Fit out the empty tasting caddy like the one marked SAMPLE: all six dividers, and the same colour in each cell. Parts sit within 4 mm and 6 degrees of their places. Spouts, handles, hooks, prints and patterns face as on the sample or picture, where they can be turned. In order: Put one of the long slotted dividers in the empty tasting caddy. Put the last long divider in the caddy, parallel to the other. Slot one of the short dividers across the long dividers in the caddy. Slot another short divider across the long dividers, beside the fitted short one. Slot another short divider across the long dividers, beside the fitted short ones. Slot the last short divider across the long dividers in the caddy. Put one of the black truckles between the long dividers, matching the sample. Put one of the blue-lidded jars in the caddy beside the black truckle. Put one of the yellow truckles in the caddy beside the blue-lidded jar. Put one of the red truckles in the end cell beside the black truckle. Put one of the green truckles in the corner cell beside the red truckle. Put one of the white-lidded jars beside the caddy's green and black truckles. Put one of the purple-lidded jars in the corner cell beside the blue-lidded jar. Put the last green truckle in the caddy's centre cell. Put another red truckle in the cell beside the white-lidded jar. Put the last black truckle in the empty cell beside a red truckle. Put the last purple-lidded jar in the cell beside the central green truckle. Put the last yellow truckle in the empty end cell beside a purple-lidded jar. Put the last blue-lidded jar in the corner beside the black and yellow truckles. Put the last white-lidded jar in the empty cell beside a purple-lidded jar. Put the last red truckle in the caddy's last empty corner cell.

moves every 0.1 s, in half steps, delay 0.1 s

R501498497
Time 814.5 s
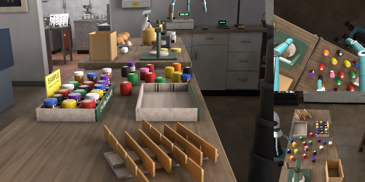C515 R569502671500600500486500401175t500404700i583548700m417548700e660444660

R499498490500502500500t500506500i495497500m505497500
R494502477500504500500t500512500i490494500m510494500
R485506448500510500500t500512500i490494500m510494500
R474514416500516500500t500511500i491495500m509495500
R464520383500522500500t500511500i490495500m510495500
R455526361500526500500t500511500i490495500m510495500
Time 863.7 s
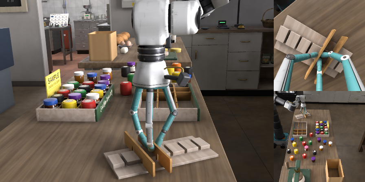C515 R510574414500600500407500463007t500489699i507505700m490506700e549493497

R502464499t500532486i466479479m537479479
R503432501t500540479i456472469m544473471
R503408510500496500500m542474470
R509402539500484500500t500537481i457472469
R517414577500472500500
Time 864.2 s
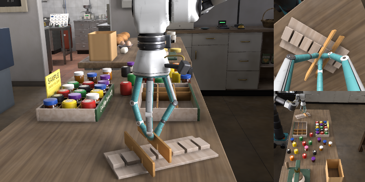C515 R510566415499600500407499463000t500493697i503505698m497505697e548490499

R523440616502458499500m541473471
R528464644501450497500e555458629
R531482658501444497500e572462636
R533492664499440498500e583464633
R533498664502440499500e595468629
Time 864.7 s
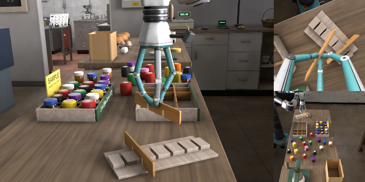C515 R513554437500600500420499439000t500494697i503505698m497505697e555481519

R533500664502440499500e603468622
R533502664502440499500e611468613
R533504666502438499500e616466603
R533508666502438499500
R533512664502440499500
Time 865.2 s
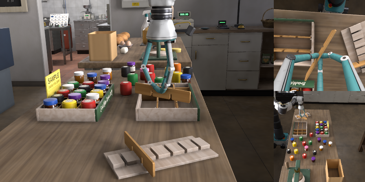C515 R520555470500600500452500413000t500494697i503505698m497505697e575475543

R532518654502444499500
R528520636502450499500
R522518606502460499500
R515514573502472499500
R509510541502484499500
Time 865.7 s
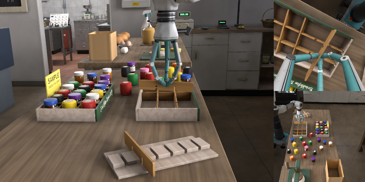C515 R525558500500600500486500401000t500494697i503505698m497505697e596470556

hold
hold
R502498499500498500500
hold
hold
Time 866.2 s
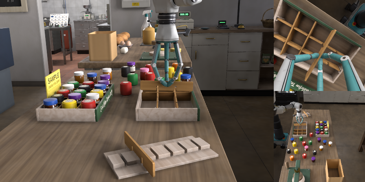C515 R526560506500600501493501400000t500494697i503505698m497505697e599470558

hold
R499502498498502501500
R500506500494502502500
R500512500
R500512500494502502500
R502514499
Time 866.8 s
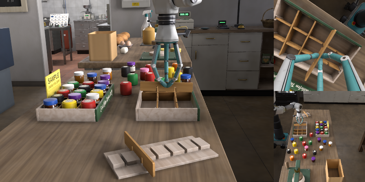C515 R526561506500600498493498400000t500494697i503505698m497505697e600470558

R502514499
R503514497499500503500
R503512497
R503512497
R506510498
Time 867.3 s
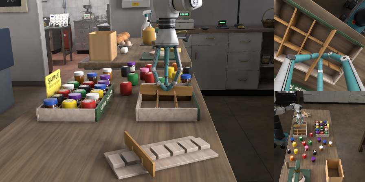C515 R526564506499600496493496400000t500494697i503505698m497505697e601471558

R506512498
R503514497
R501518497501500497500
R499520498500500494500
R497524499499500492500
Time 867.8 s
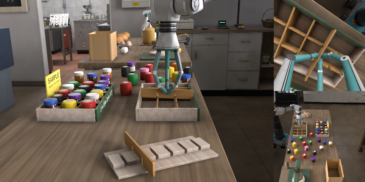C515 R526567506499600496493496400000t500494697i503505698m497505697e601472558

R497526497499500492500
R499526496500500494500e483504493
R499522498t500528487i466478479m532479480
R499516498t500510497i488492495m512492495
R501510497t500499500i501500500m499500500
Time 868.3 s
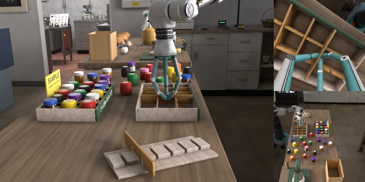C515 R526573506504600496493496400000t500493697i503505698m497505697e597474556

Rt500499500i501501500m499501500
Rt500499499i501501499m499501499
Rt500499499i501501499m499501499
Rt500497500i502501500m498501500
Rt500497500
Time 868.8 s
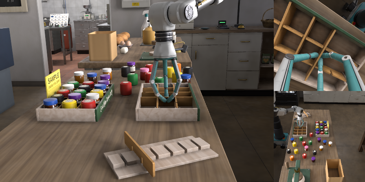C515 R526574506504600496492496400006t500490698i506507698m494507697e597474556

Rt500498500i503501500m498500500
Rt500499501i505501500m496500501
R503496497t500498501m495500501
R503492495t500495502i506501501m493502502
R503484495t500496501
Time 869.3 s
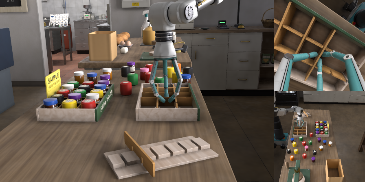C515 R526574505504600496492496400014t500486699i512508699m489507698e597474556

R501476496
R501468496t500499500
R501456496m499500500
R497436484500504500500
R493420466500510500500
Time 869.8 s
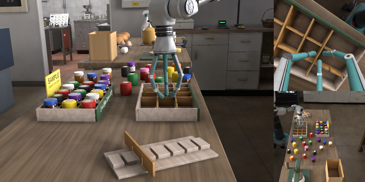C515 R526569505504600496492496400022t500482700i515509699m485509699e597473556

R485424427502524499500
R474438389504538499500
R466462358504548499500e403514448
R460480340504552499500e390520433
R458490335504554501500e385524420
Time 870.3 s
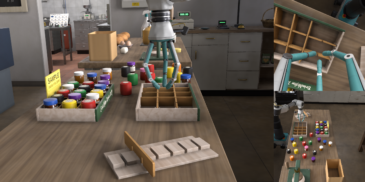C515 R521557488503600497472498404022t500482700i515509699m485509699e588472552

R460496332503556501500e388528408
R460498332503558501500
R460500332503558501500
R460504332503558501500
R460508332503556503500
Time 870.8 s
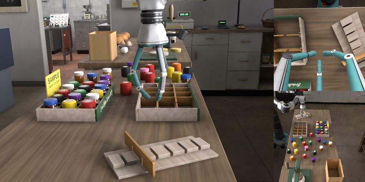C515 R512557455502600498438500422022t500482700i515509699m485509699e565477534

R460514332503556503500e420532366
R460518334501556504500e429528361
R464526346501552504500
R467528361501548504500
R475526392501536502500
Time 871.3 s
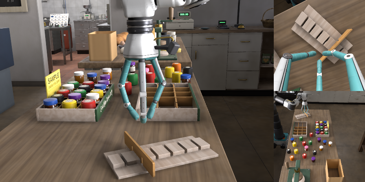C515 R504561423501600500413501450022t500482700i515509699m485509699e548484506

R483520423501526502500
R492512456
R498506480
hold
hold
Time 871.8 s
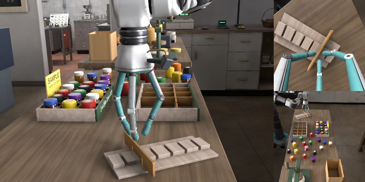C515 R501564411500600501407501463022t500482700i515509699m485509699e544487492

hold
R501514497
R501532497498500501500
R501548497
R501550497t500503500i498499500m502499500
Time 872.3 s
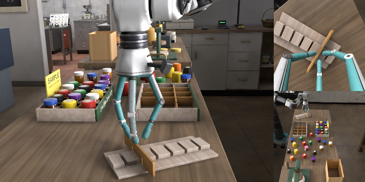C515 R501567411500600500407500463022t500482700i515509699m485509699e545488491

R501540497t500505500i496497500m504497500
R503524497501500502500t500505500
R501510497t500505500i496497500m504497500
Rt500505500i496498500m504498500
Rt500505500i496498500m504498500
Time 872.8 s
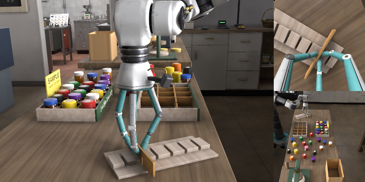C515 R501574411500600500407500463011t500489700i510506699m489506699e546492491

Rt500501500i496498500m505498500
Rt500507498i492495497m508495497
Rt500522490i475484486m525484486
R501496497t500536481i461476474m538476474
R501482497t500539478i457473469m543473469
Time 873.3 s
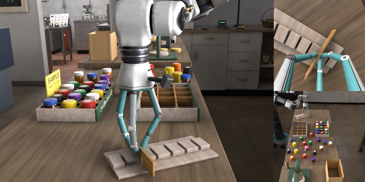C515 R501574411500600500407499463000t500492699i504504698m496504698e546492491

R501462497t500538480e492478507
R503430501e488462514
R506404511500494500500m542473471
R517402545500482500500
R527414584502466499500
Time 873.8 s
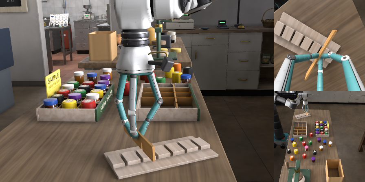C515 R501563412499600499408499462000t500494697i503505698m497505698e545488493

R540442622502450499500
R548468646501440497500
R552486660501434497500e571472647
R554494665501432497500e583468645
R554498665502430499500
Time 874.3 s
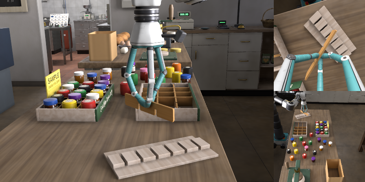C515 R509554438499600500427499432000t500494697i503505698m497505698e552481515

R554504665502430499500
R554510665502430499500
R553514662501430497500
R552518653501434497500
R547522638501440497500
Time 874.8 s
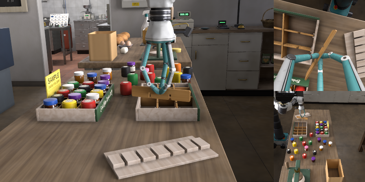C515 R519556471500600500466499406000t500494697i503505698m497505698e573475541

R537520608502454499500
R524516574502468499500
R514508542502482499500
R508504516502490499500e516490511
hold
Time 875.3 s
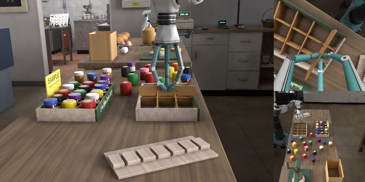C515 R525560489500600500492500400000t500494697i503505698m497505698e589473552

R502498499
hold
hold
R502502499497500505500
R503506501496500508500
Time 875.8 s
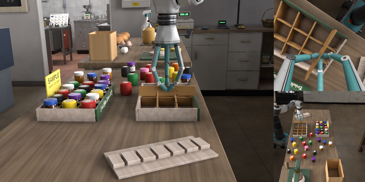C515 R525560490500600500493500400000t500494697i503505698m497505698e589472553

R504512501494500508500
R504514501494500508500
R502514499
R502514499497502505500
R502514499
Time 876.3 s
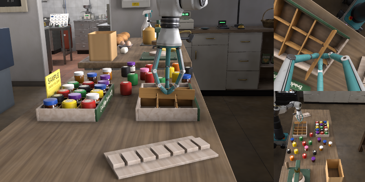C515 R525563490496600497494497400000t500494697i503505698m497505698e593473554

R503514497
R505512496501500502500
R506512498
R506512498
R504514499
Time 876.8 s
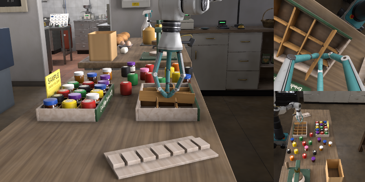C515 R525566490494600497493497400000t500494697i503505698m497505698e594474555

R501518497501500497500
R499520496500500494500
R497524497499500492500
R497526497499500492500
R499526498
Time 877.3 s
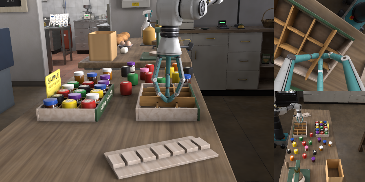C515 R525570490497600497493497400000t500494697i503505698m497505698e592476554

R501524497t500528487i467478480m533479480
R502516499t500510496i488492495m512492495
R501510497t500499500i501500500m499500500
Rt500499500i501501500m499501500
Rt500499500i501501500m499501500
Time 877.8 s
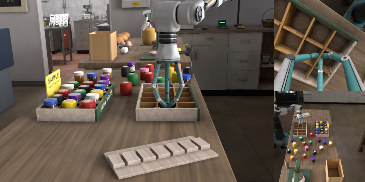C515 R525574490499600497493497400003t500492698i505506698m495506698e591478552

Rt500499500i501501500m499501500
Rt500497500i502501500m498501500
Rt500497499
Ri502501500m498501500
Rt500498500i504500500m496500500
